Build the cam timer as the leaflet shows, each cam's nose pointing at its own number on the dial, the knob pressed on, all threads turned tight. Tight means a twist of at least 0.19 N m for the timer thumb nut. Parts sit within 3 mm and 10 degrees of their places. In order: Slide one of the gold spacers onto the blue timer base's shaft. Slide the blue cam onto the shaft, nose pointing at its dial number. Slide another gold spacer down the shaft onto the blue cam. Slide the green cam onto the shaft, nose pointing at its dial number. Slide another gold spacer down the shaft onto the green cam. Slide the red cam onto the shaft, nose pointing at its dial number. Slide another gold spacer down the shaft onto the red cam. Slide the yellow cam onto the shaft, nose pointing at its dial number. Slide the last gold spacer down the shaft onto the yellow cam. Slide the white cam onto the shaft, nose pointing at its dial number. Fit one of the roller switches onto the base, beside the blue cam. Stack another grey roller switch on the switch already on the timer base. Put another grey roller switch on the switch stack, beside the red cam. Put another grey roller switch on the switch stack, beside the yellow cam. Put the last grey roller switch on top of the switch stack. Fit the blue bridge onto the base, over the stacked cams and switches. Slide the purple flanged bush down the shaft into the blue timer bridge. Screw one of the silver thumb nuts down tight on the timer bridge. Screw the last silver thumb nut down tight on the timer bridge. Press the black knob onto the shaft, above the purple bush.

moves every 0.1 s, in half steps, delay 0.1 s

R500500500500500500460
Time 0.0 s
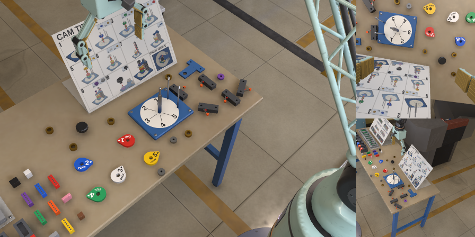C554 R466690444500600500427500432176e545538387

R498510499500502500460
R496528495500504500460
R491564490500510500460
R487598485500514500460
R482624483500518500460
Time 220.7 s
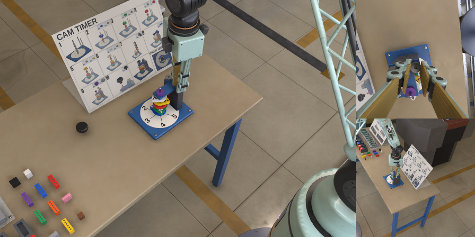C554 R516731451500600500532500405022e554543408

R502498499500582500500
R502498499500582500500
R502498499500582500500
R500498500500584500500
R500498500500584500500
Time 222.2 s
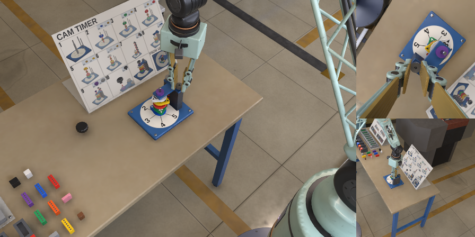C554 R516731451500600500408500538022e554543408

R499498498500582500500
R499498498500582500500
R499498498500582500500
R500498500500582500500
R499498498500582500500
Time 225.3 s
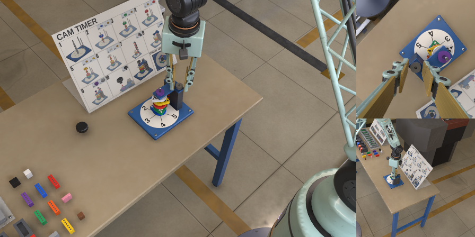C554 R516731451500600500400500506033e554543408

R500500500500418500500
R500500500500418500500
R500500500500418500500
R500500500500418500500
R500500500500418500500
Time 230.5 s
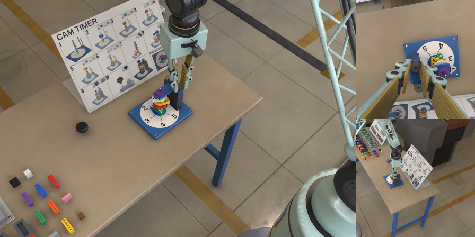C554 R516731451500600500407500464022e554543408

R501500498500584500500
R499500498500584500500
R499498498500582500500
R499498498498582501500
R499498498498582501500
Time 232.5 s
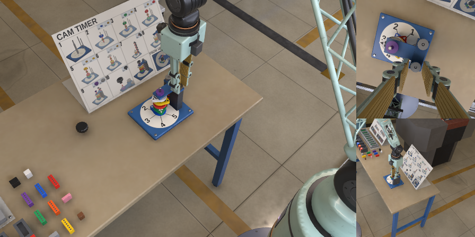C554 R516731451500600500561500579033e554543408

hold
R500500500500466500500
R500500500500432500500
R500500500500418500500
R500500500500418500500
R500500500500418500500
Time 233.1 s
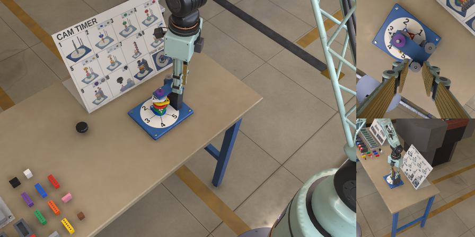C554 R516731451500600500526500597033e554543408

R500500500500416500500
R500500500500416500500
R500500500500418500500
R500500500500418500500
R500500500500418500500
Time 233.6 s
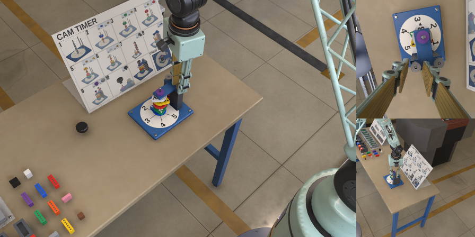C554 R516731451500600500451500587033e554543408

R500500500500418500500
R500500500500418500500
R500500500499418498500
R500500500499418498500
R498500501500418500500
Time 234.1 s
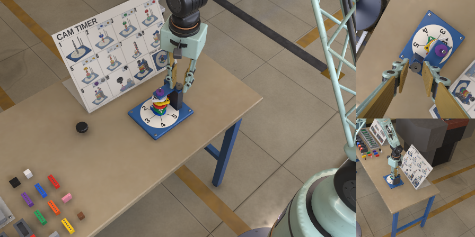C554 R516731451500600500404500529033e554543408

R500500500500418500500
R500500500500418500500
R500500500500418500500
R500500500500418500500
R500500500500418500500
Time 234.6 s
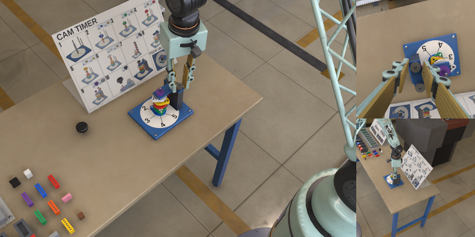C554 R516731451500600500411500455033e554543408

R500500500500418500500
R500500500500418500500
R500500500500418500500
R500500500500418500500
R500500500500418500500
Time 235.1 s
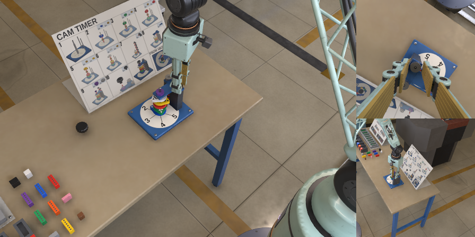C554 R516731451500600500466500406033e554543408

R500500500500418500500
R500500500500418500500
R500500500500418500500
R500500500500418500500
R500500500500418500500
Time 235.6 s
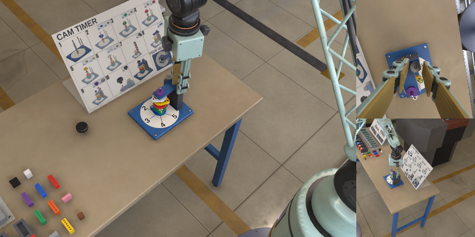C554 R516731451500600500541500409033e554543408

R500500500500418500500
R500500500500418500500
R500500500500418500500
R500500500500418500500
R500500500500418500500
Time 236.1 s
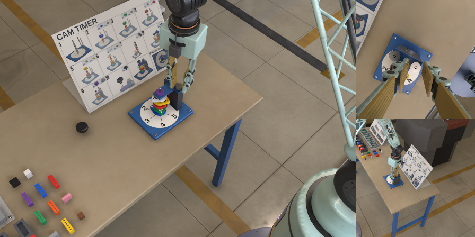C554 R516731451500600500593500462033e554543408

R500500500500424500500
R500500500500452500500
hold
hold
R500500500500502500479
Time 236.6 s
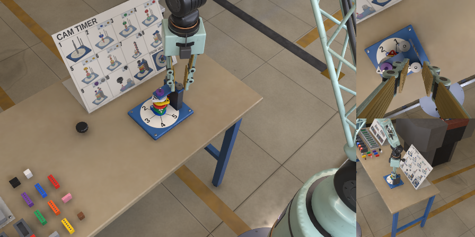C554 R516731451500600500599500514033e554543408

hold
hold
hold
hold
R500500500
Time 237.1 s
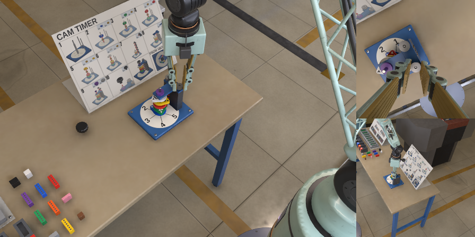C554 R516731451500600500599500513022e554543408

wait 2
R500500500500534500500
R500500500500568500500
R500500500500582500500
R500500500500582500500
R500500500500582500500
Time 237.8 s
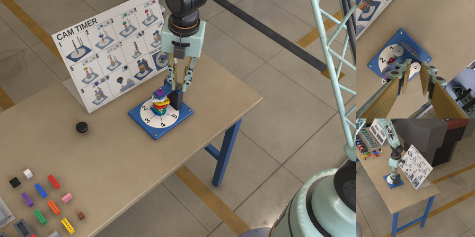C554 R516731451500600500596500474022e554543408

R500500500500582500500
R500500500500582500500
R500500500500582500500
R500500500500582500500
R502500499500582500500
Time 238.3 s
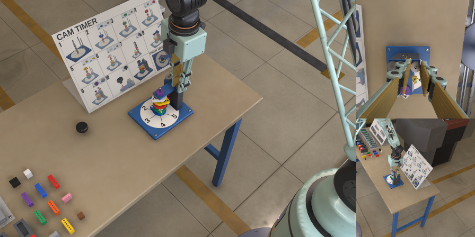C554 R516731451500600500552500414022e554543408

R502500499500582500500
R502500499500582500500
R502500499500582500500
R502500499500582500500
R502500499500582500500
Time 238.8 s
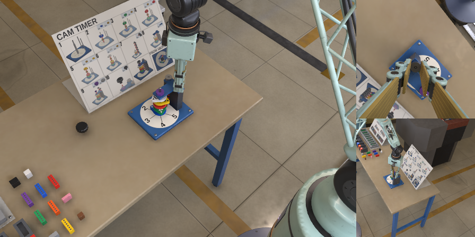C554 R516731451500600500478500402022e554543408

R501500498500582500500
R501500498499582498500
R501500498499582498500
R502500499500582500500
R501500498500582500500
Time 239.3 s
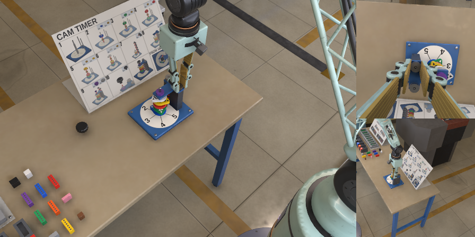C554 R516731451500600500417500444022e554543408

R501500498500582500500
R499500498500582500500
R499500498498582501500
R499500498498582501500
R499500498500582500500
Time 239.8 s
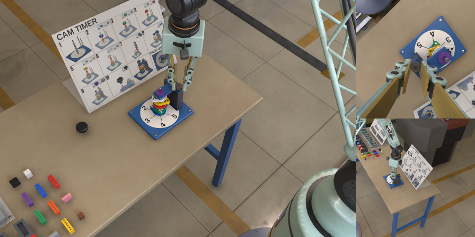C554 R516731451500600500401500517022e554543408

R499500498500582500500
R499500498498582501500
R499500498499582502500
R499500498500582500500
R499500498500582500500
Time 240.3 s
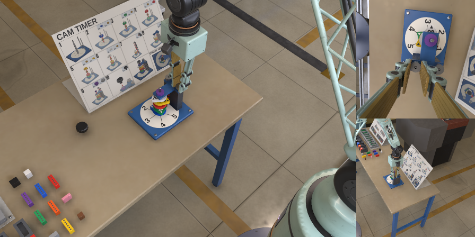C554 R516731451500600500441500580022e554543408

R499500498498582501500
R499498498499582502500
R499498498500582500500
R500498500499582498500
R500498500500582500500
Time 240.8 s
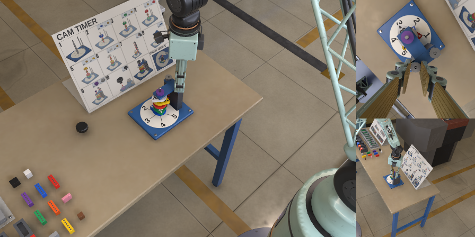C554 R516731451500600500513500599022e554543408

R499498498500576500511
R499498498500548500500
hold
hold
hold
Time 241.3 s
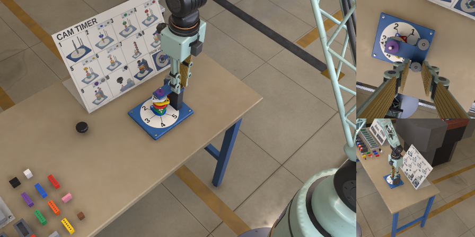C554 R516731450500600500561500579033e554543408

hold
R501500502500466500500
R501500502500434500500
R500500500500418500500
R500500500500418500500
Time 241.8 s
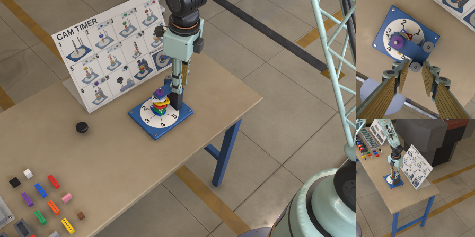C554 R516731451500600500533500594033e554543408

R500500500500418500500
R500502500500418500500
R500500500500418500500
R500500500500418500500
R500500500500420500500
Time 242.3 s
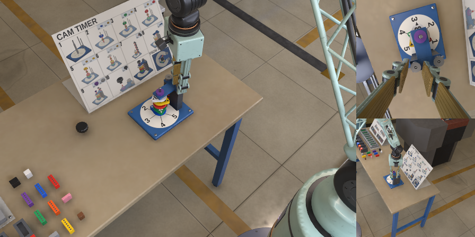C554 R516731451500600500459500591033e554543408

R500500500500420500500
R500500500500418500500
R500500500500418500500
R500500500500418500500
R500500500500420500500
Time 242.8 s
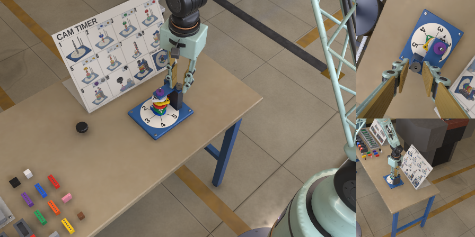C554 R516731451500600500407500538033e554543408

R500500500500420500500
R500500500500418500500
R500500500500418500500
R500500500500420500500
R500500500500420500500
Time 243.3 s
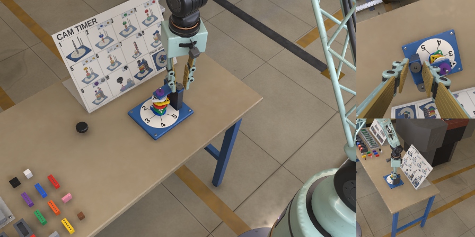C554 R516731451500600500407500464033e554543408

R500500500500418500500
R500500500500418500500
R500500500500418500500
R500500500500418500500
R500500500500420500500
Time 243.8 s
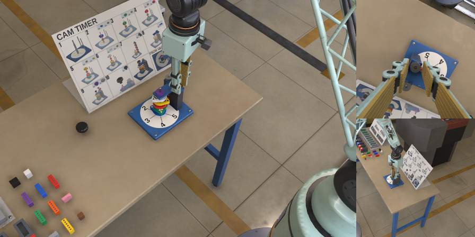C554 R516731451500600500457500410033e554543408

R500500500500420500500
R500500500500424500500
R500500500502452499500
hold
R500500500500498500500
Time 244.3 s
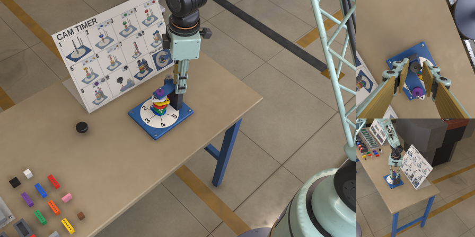C554 R516731451500600500514500401033e554543408

R500500500500500500467
R500500500
hold
hold
hold
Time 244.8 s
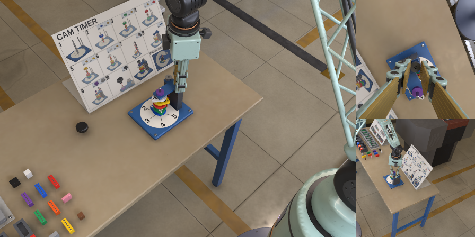C554 R516731451500600500514500401022e554543408

hold
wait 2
R500500500500534500500
R500500500500566500500
R500500500500578500500
R500500500500578500500
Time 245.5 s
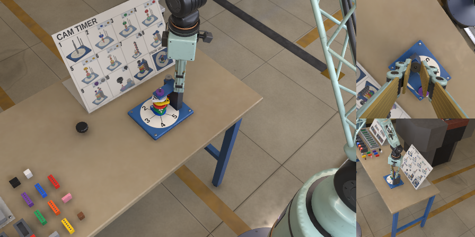C554 R516731451500600500484500401022e554543408

R500500500500578500500
R500500500500578500500
R500500500500578500500
R500500500500578500500
R500500500500580500500
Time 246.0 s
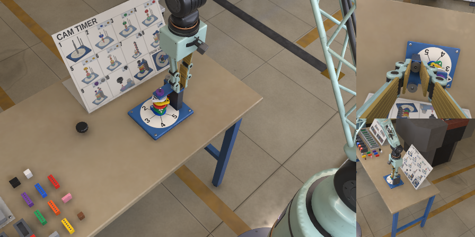C554 R516731451500600500422500437022e554543408

R500500500500580500500
R500500500500578500500
R499500498500578500500
R499500498500578500500
R499500498500578500500
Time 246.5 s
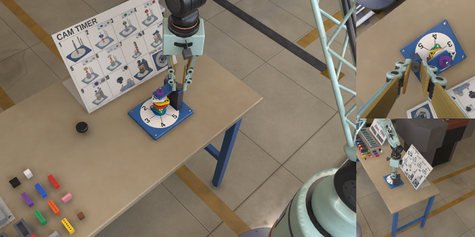C554 R516731451500600500400500505022e554543408

R500500500500578500500
R500500500500576500500
R499500498500564500500
R499500498500550500500
R499500498500544500500
